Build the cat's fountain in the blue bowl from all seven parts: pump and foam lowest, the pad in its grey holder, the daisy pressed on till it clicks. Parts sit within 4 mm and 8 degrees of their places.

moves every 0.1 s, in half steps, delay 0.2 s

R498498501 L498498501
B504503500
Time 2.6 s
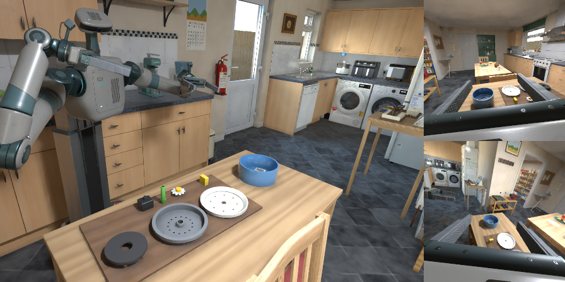C522 R432531471592529525528494404128e357583412 L497559563551507415415487448128e452588698

B514510500
B527519500
B538527500
B544532500
B545533500
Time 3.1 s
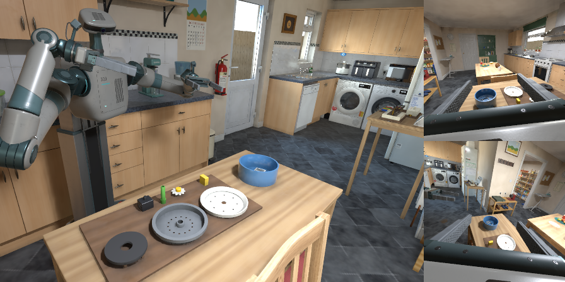C522 R443530473592529525528494404128e369583415 L508558566552507415416487448128e464589701

B540529500
B530521500
R485496497 B517512500
hold
hold
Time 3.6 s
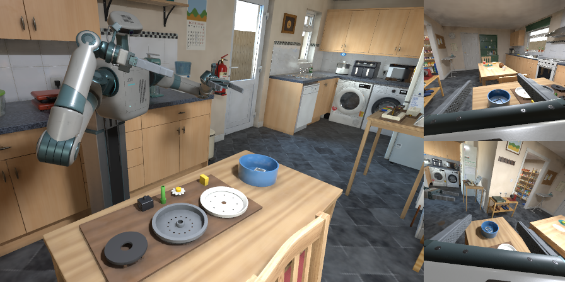C522 R466531481592529525528494404128e390582421 L531559573551507414415487448128e485588707

hold
hold
hold
hold
hold
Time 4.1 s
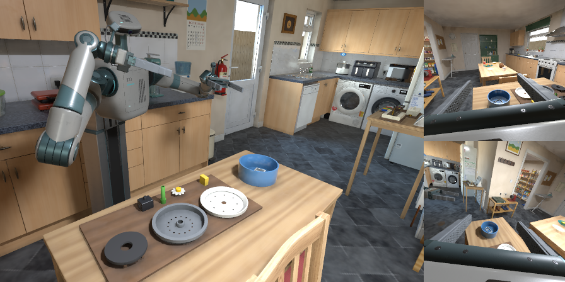C522 R465531480592529525528494404128e390583421 L530559572551507415416487448128e485588707

hold
hold
hold
hold
R501512478501508506460
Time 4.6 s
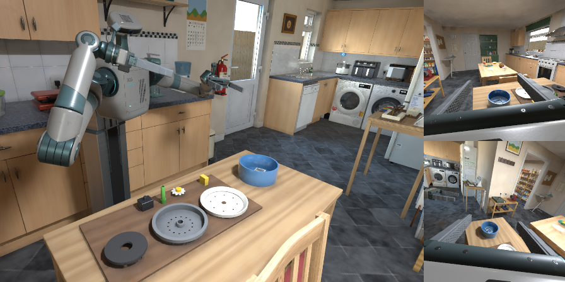C522 R465531480592529525528494404128e390583421 L530559572551507415416487448128e485588707

R505526453504516511460
R507544424507524519460
R510560406510530524469
R510574397510536529500
R510584397509538532500
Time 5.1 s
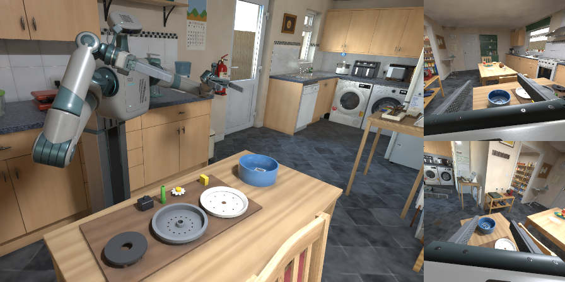C522 R466537470592536517518499402078e384584421 L530559572551507414415487448128e485588707

R507592401510540533500
R504600407510538533500e432494495
R501606414509540532500e432494495
R497612423509538532500
R491618433509540532500
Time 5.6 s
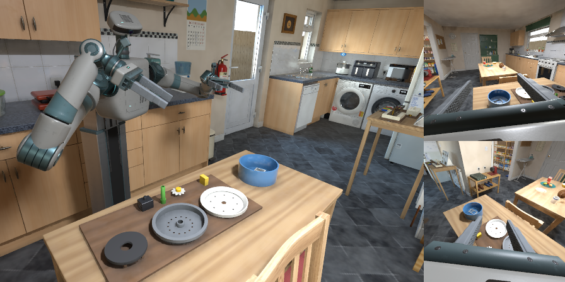C522 R468556450583556497491508401068e372585420 L530559572551507414415487448128e485588707

R489624442511538531500e452488500
R484628452511540531500e455488498
R477630460509538532500
R468630472509538532500e474494499
R459632482509538532500e477490500
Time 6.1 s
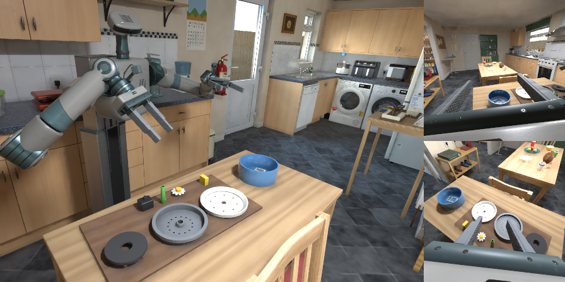C522 R466581438566573482463510408068e363585420 L530559572551507415415487448128e485589707

R449632492510538533500e481492499
R440628500511538531500e481488499
R432622510511538531500e486490499
R427612514510536529500e487482498
R432592519509530527500e491488496
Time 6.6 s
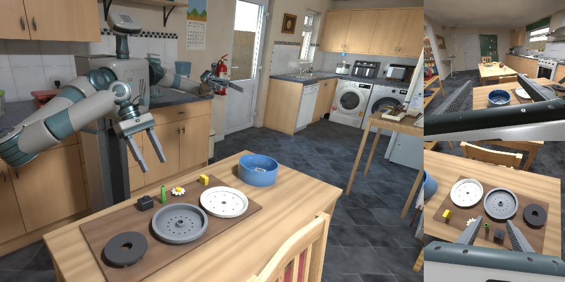C522 R455610436539588473436505424068e358583420 L530559572551507415416487448128e485588707

R443568517508524521500e497496499
R461540513e502508503
Re502510503
hold
hold
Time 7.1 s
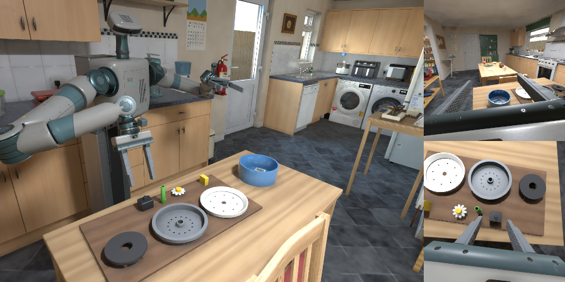C522 R446622439526593472426500433068e356581420 L530559572551507415415487448128e485588707

hold
hold
hold
R497496502
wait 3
R509520488
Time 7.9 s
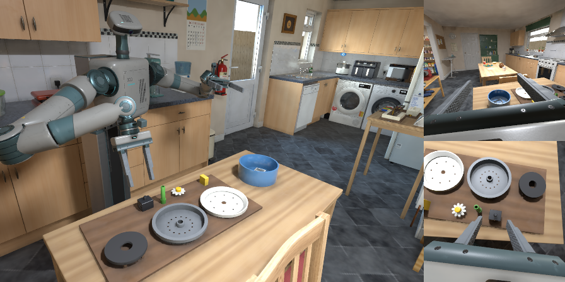C522 R446622439525593472426500433068e356581420 L530559572551507415416487448128e485588707

R518544476500502500500
R521566469
R518574471
R512570481
R507560492
R502540499
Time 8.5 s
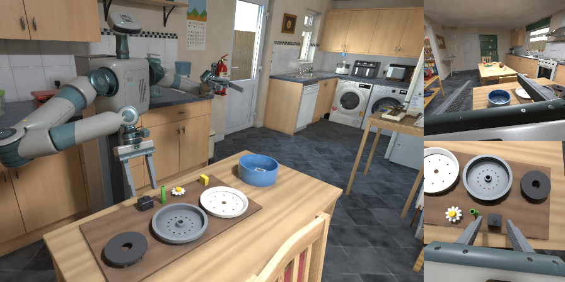C522 R450634434525593473425500433068e355586422 L530559572551507415416487448128e485588707

hold
hold
hold
hold
R498498501500500500460
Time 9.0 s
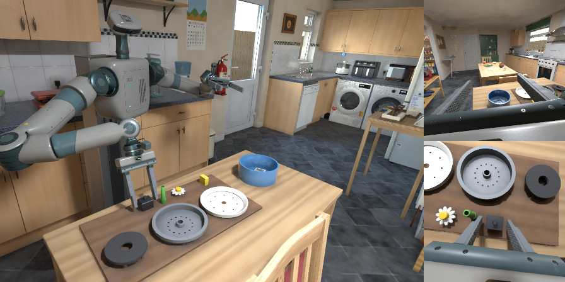C522 R450639434525593472425500433068e355588422 L530559572551507415416487448128e485588707

R498498501500500500460
R498498501500500500460
R498498501500500500460
R498494501500500500490
R498472501500500500490
R498444501500498500490
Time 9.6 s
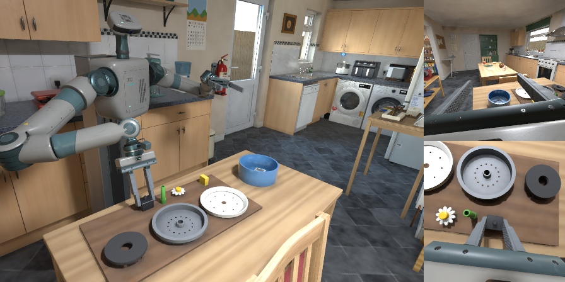C522 R450639434525593472425500433043e355588422 L530559572551507415416487448128e485588707

R506410506500496500500
R514390513500494500500
R538386529500492500500
R562396543500490500500e628524502
R585420559500490500500e651516505
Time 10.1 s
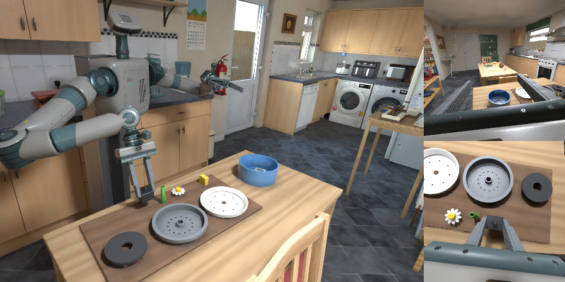C522 R452625435526593473427500432043e361585421 L530559572551507415416487448128e485588707

R599442567498490501500e653492504
R608466574498490501500e645474506
R612482578499490498500e636462511
R615496579501490497500e627456516
R616502581501490497500e619448519
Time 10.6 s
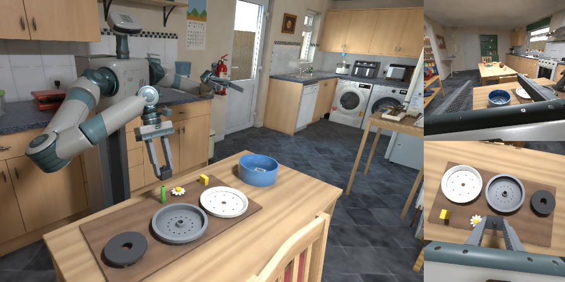C522 R472612448526593474432499426043e391585422 L530559572552507415416487448128e485588707

R616506581501490497500e615444523
R616508581501490497500e616444532
R618510580502490499500e614458540
R618510580502492499500
R618510580501490497500
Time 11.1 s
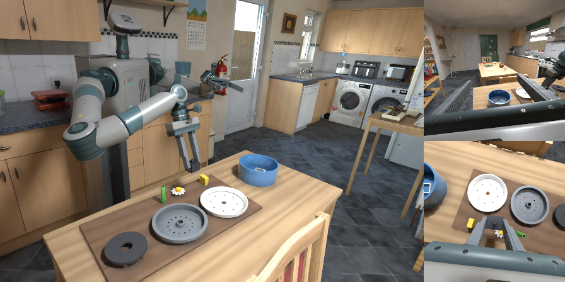C522 R497613464528593476437499422043e416574427 L530559572552507415416487448128e485588707

R616510581501490497500
R616510581501490497500
R617510582501490497500
R619510581501490497500
R616510581501490497500
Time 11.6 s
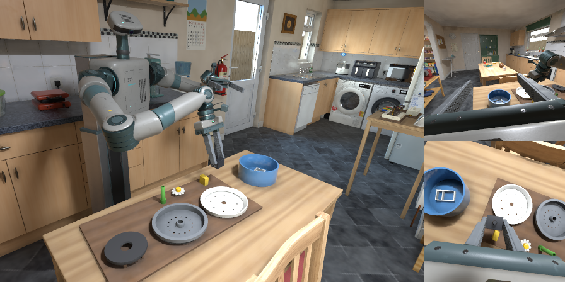C522 R521615480529593478442499418043e438573441 L530559572552507415416487448128e485588707

R615510579501490497500
R610510575501492497500
R594510566501492497500
R573508550501494497500
R546504531
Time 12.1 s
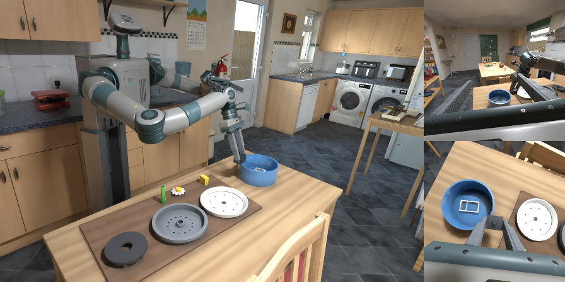C522 R542617494531593480447499415043e456572459 L530559572552507415416487448128e485588707

hold
hold
hold
hold
hold
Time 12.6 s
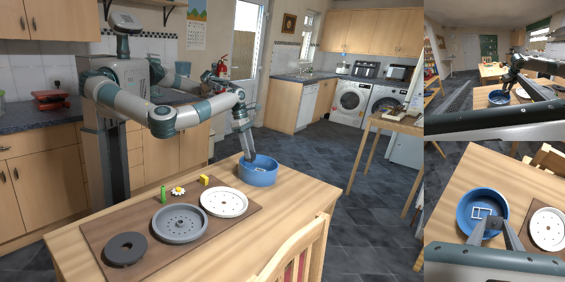C522 R550618499532593481449500414043e460572464 L530559572551507415416487448128e485588707

hold
hold
R496498498
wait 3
R521510509502500492500
R543526519503498485500
R558552524503498477500
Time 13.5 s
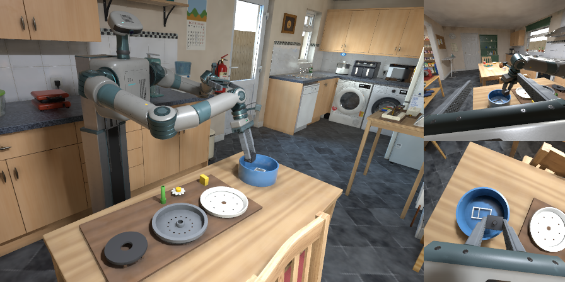C522 R551618499533593481449500414043e460572464 L530559572551507415416487448128e485588707

R558570524504498475500
R540574516505500476500
R521566509
R505548501
R498532501
